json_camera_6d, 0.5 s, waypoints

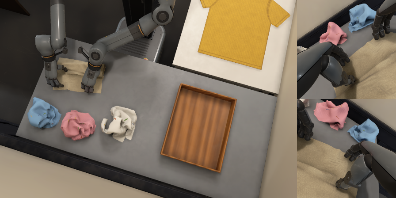R -466 -116 1195, 17 22 96, -26 95 -17, 69, tips 17 4 124, 27 90 125, 6 89 124, -16 90 121. L -321 -86 1183, -18 21 96, 32 -91 26, 38, tips 17 -18 124, 26 -74 125, 6 -73 125, -15 -74 121. Base. Camera 1165, 0 -20 -98
{"right": {"position": [-0.466, -0.116, 1.195], "rotation": [0.950, 0.221, -0.220, -0.261, 0.949, -0.175], "gripper": 0.069, "thumb": [0.017, 0.004, 0.124], "index": [0.027, 0.090, 0.125], "middle": [0.006, 0.089, 0.124], "ring": [-0.016, 0.090, 0.121]}, "left": {"position": [-0.321, -0.086, 1.183], "rotation": [-0.931, -0.352, -0.095, 0.318, -0.911, 0.263], "gripper": 0.038, "thumb": [0.017, -0.018, 0.124], "index": [0.026, -0.074, 0.125], "middle": [0.006, -0.073, 0.125], "ring": [-0.015, -0.074, 0.121]}, "base": [0.000, 0.000, 0.000]}

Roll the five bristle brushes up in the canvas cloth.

{"right": {"position": [-0.466, -0.116, 1.197], "rotation": [0.949, 0.223, -0.222, -0.262, 0.950, -0.168], "gripper": 0.070, "thumb": [0.017, 0.003, 0.124], "index": [0.027, 0.090, 0.125], "middle": [0.006, 0.091, 0.125], "ring": [-0.016, 0.090, 0.121]}, "left": {"position": [-0.320, -0.091, 1.185], "rotation": [-0.930, -0.354, -0.097, 0.317, -0.907, 0.276], "gripper": 0.036, "thumb": [0.017, -0.019, 0.124], "index": [0.026, -0.073, 0.125], "middle": [0.006, -0.072, 0.125], "ring": [-0.015, -0.073, 0.121]}, "base": [0.000, 0.000, 0.001]}
